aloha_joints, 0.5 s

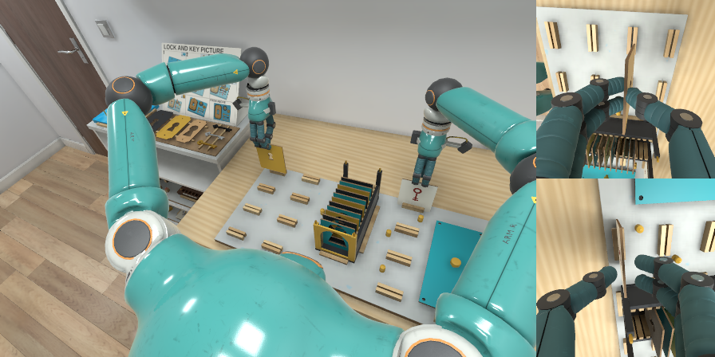R joints 111 44 -91 62 109 -87 -141, 590 -154 150, -10 0 -99, -99 0 10, 18, tips 0 -18 145, 12 17 147, -12 17 147. L joints 124 71 -102 89 -62 87 39, 505 264 229, -10 -1 -99, 99 1 -10, 0, tips 0 7 144, 12 -6 146, -12 -6 146. Torso joints 448. Base. Camera -70 -161 798, 56 43 -71, 47 -87 -16
[2.170, 1.239, -1.785, 1.558, -1.086, 1.513, 0.681, 0.00, 0.000, 0.007, 0.144, 0.012, -0.006, 0.146, -0.012, -0.006, 0.146, 1.931, 0.775, -1.581, 1.083, 1.909, -1.526, -2.463, 0.14, 0.000, -0.018, 0.145, 0.012, 0.017, 0.147, -0.012, 0.017, 0.147, 0.448, 0.000, 0.000, 0.000]

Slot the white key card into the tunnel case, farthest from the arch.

[2.228, 0.962, -1.747, 1.399, -1.008, 1.536, 0.817, 0.00, 0.000, -0.018, 0.128, 0.012, 0.015, 0.134, -0.012, 0.016, 0.134, 1.934, 0.778, -1.580, 1.087, 1.909, -1.526, -2.461, 0.14, 0.000, -0.017, 0.145, 0.012, 0.017, 0.146, -0.012, 0.018, 0.146, 0.447, 0.000, 0.000, 0.000]
